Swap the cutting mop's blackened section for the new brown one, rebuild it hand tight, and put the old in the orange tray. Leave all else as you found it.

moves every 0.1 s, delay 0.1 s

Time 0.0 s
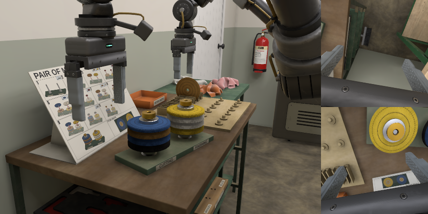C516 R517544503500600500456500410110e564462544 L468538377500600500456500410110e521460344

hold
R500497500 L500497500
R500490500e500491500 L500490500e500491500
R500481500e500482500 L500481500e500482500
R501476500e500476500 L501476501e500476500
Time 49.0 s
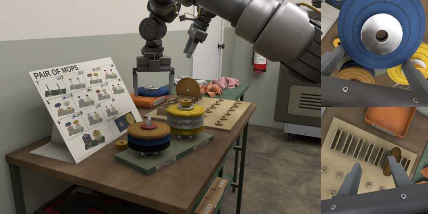C516 R527535581463591518488476596050e609465591 L490559494500600499600500507108e496469432

L494523548501531500500
L496540531501531500500
L497551516501529501500
L498558504501527501500e490541510
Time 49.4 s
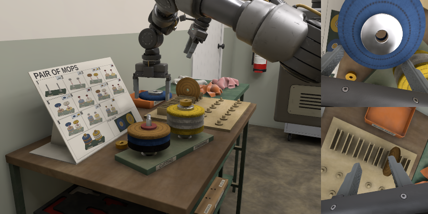C516 R527535582463591518488476596050e609465591 L489570510500600499594499467108e504477451

L499558500501525500500e487546506
L499554498501522500500e487547503
L500545499501519500500e492539503
L500530499501511500500e495527501
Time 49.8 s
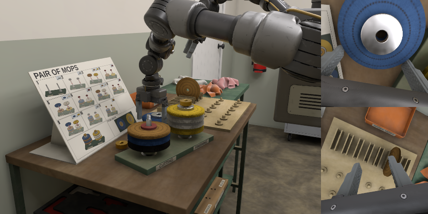C516 R527535581463591518488476596050e609465591 L488592511500600500578500438108e501494455

L501517499e497516500
hold
L501501500500500500500
hold
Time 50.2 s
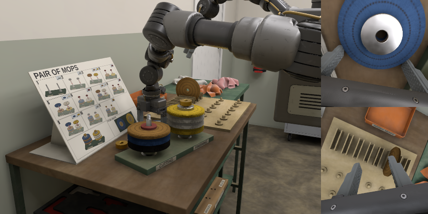C516 R527535581463591518488476596050e609465591 L488599511500600500574500433108e500501455

hold
hold
L500500499500500500514
hold
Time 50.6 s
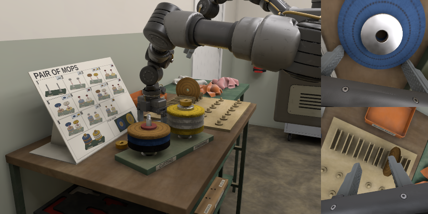C516 R527535581463591518488476596050e609465591 L488599511500600500574500433108e500502456

L498499498
L496499495
L495493494
L497483496
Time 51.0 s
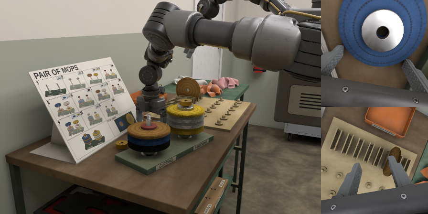C516 R527535581463591518488476596050e609465591 L487599510500600500574500433110e499501455

L499468499
L500455500
L500447500
L501444500
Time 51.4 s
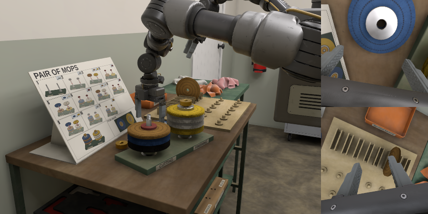C516 R527535581463591518488476596050e609465591 L487585509500600500574500432110e499493453

L501446495500498499500
L502448487500496499500
L504459474500486500500
L507475460500472500500
